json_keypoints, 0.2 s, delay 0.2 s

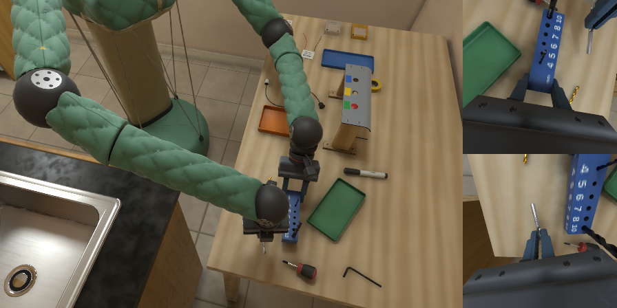R 997 -234 59, -1 3 -100, 66 75 2, 7. L 975 -81 39, 32 -41 -85, -79 -61 0, 42. Camera 1144 -480 895, -40 36 -84, 68 74 -1
{"right": {"points": [997.9, -237.9, 178.9, 987.8, -244.5, 58.7, 1005.8, -223.9, 59.2]}, "left": {"points": [936.4, -31.1, 141.6, 950.2, -99.7, 39.3, 999.0, -61.7, 39.2]}}

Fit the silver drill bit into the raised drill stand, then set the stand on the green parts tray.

{"right": {"points": [948.7, -192.2, 213.4, 969.7, -217.4, 97.6, 982.2, -201.9, 98.2]}, "left": {"points": [943.5, -14.3, 165.9, 953.3, -82.4, 64.3, 997.7, -55.9, 64.0]}}
